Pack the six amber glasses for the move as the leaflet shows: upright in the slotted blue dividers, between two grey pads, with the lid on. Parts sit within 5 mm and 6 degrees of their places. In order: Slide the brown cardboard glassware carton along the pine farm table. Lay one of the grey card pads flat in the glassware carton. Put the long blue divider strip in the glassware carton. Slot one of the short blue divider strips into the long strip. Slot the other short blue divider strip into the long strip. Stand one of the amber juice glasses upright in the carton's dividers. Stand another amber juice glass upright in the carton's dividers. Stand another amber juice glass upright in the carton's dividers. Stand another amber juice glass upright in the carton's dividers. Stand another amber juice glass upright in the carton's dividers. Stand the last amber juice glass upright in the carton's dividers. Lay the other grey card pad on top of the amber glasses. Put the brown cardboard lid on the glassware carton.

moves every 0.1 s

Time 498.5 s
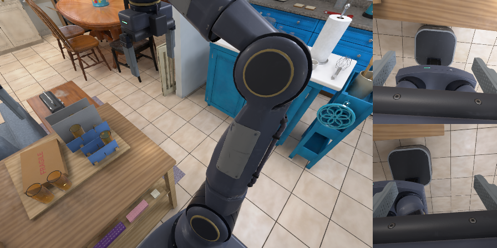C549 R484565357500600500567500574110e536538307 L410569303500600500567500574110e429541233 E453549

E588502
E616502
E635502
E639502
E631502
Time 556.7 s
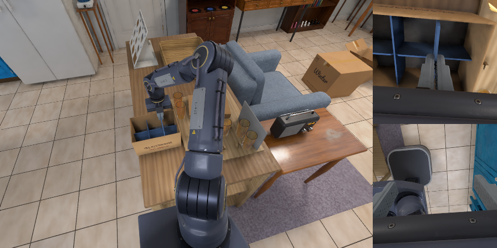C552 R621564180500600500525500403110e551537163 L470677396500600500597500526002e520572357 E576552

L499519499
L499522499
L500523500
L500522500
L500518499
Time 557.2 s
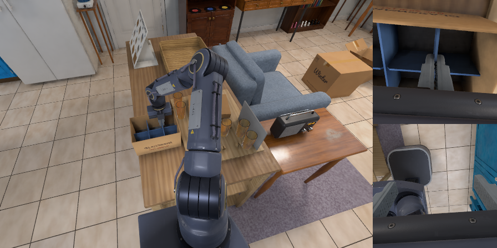C552 R621564180500600500525500403110e551537162 L470689396500600500596500526002e518580361 E576552

L499513499501500500514
L499506499
L500501499500500500500
hold
hold
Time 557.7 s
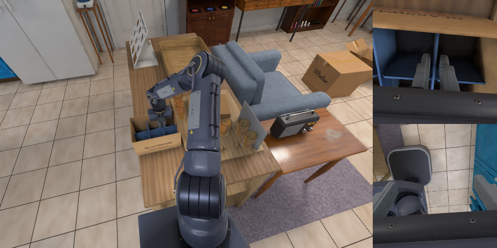C552 R621564180500600500525500403110e551537163 L470693396500600500596500526016e518582362 E576552

hold
hold
hold
hold
L500486499e505493496
L500472499e507485492
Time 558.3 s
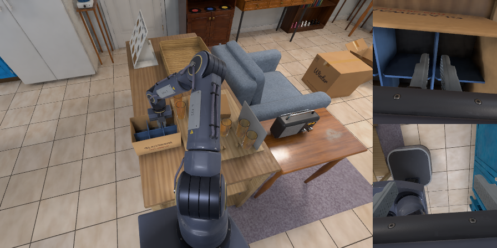C552 R621564180500600500525500403110e552537162 L470691396500600500596500526016e518581361 E576552

L500459499
L502455498500501500509
L515459490500504500500
L531470480500509500523
L546486471500513500500
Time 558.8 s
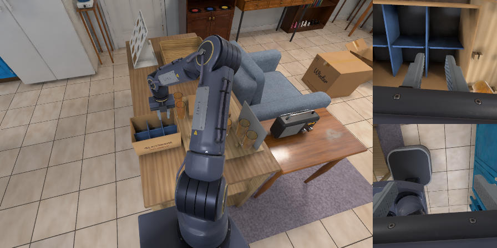C552 R621564180500600500525500403110e552537162 L478670392500600501598500520037e524564350 E576552

L554499465499516500517
L558504462499517500500
L557505463500517500515e514478470
L557505464500517500500e514483472
L553505466499516500507
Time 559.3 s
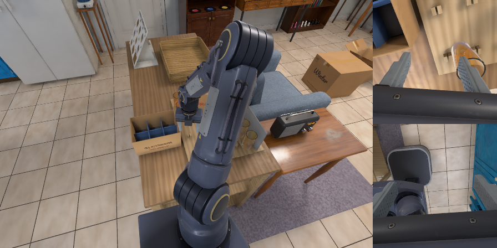C552 R621564180500600500525500403110e551537163 L509672373499600501599501488067e532550333 E576552

L542504472499512499500
L528502481500508499500
L514500491
hold
hold
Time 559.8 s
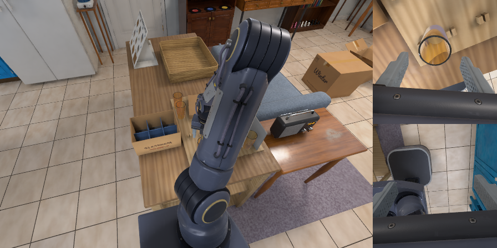C552 R621564180500600500525500403110e551537163 L523673364500600500597500475074e535547327 E576552

L499500500
L499502500500501500500
L500511500
L500522500
L499526500
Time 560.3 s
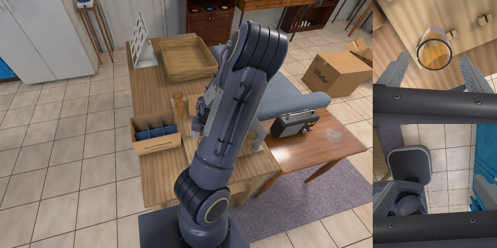C552 R621564180500600500525500403110e551537163 L523679364500600500597500474074e536550332 E576552

L499523500
L499514499
hold
hold
L499499499500500500460
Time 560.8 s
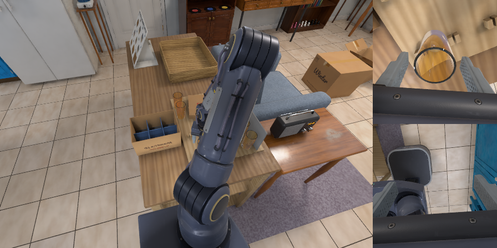C552 R621564180500600500525500403110e551537163 L523685364500600500597500474074e536554337 E576552

L499499499500500500460
L500499500500500500460
hold
L499500499500500499460
L499500499500500499490
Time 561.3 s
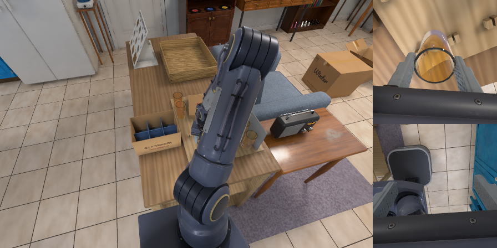C552 R621564180500600500525500403110e551537163 L523685364500600500597500474054e536554337 E576552

L499500499500500500490
L499500499500500500490
hold
hold
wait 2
L500487499
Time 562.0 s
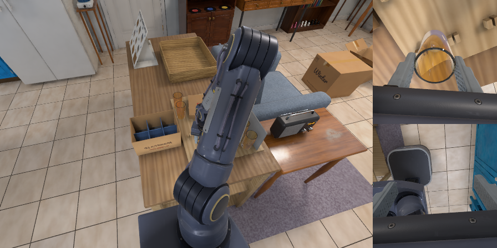C552 R621564180500600500525500403110e551537163 L523685364500600500597500474054e536554337 E576552

L500473499499499501500
L501456500e498475463
L500446501500500500500e483469457
L494450501
L487462503500501500500
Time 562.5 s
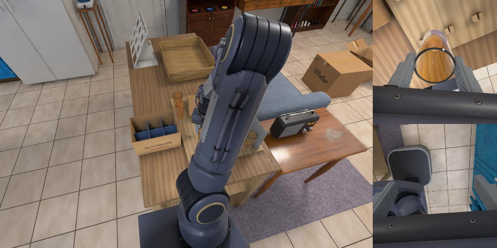C552 R621565180500600500525500403110e551537163 L522663365500600500597500475054e529541319 E576552

L486467505e473488479
L478474508500502500500e477493487
L463484512500504500500
L453491515500504500500e480501509
L456496514500504500500e495504513
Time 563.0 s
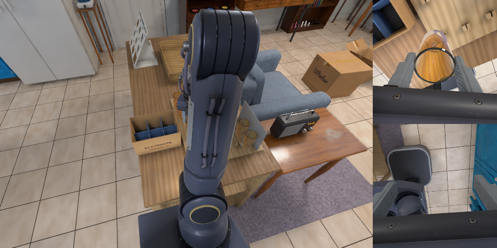C552 R621564180500600500525500403110e551537163 L506651370500600499595500470054e515538315 E576552

L465499512500503500500
L468501511500503501500
L468501511501503501500
L459501514501504500500
L450501517500504500500
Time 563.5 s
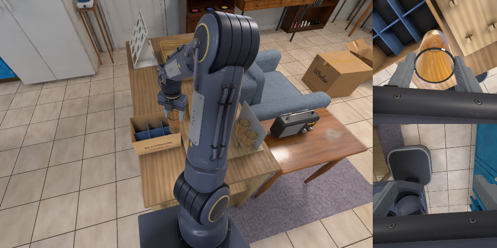C552 R621564180500600500525500403110e551537163 L487651377500600500593500463054e520543326 E576552

L443501519500505500500
L437501520501506500500
L435501520501505501500
L436501520500505501500
L446501517500505501500
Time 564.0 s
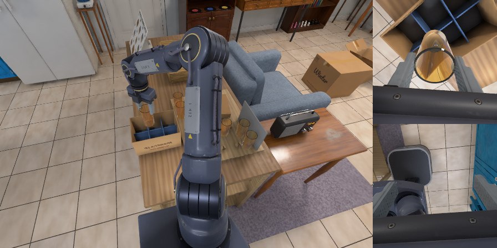C552 R621564180500600500525500403110e552537163 L454652388500600499589499454054e511560348 E576552

L459500512501504501500
L475499506e487516511
L489498502e496508506
hold
L500498498500500500500
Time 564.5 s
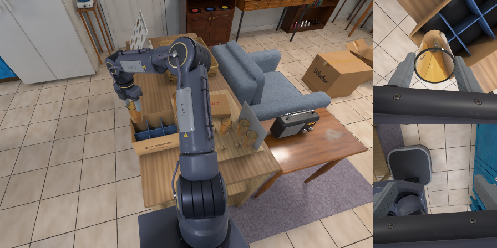C552 R621564180500600500525500403110e552537162 L442653392500600500587500451054e505567353 E576552

hold
hold
L500511498
L500526498
L500539499
